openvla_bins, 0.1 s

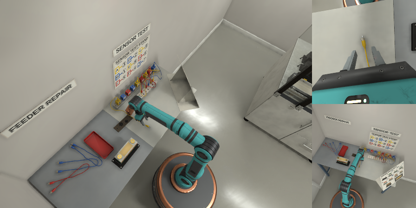R -86 139 1410, 24 66 71, -47 72 -51, 44. Camera 1339, 15 -51 -85

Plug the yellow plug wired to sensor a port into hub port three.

128 128 128 128 128 128 102
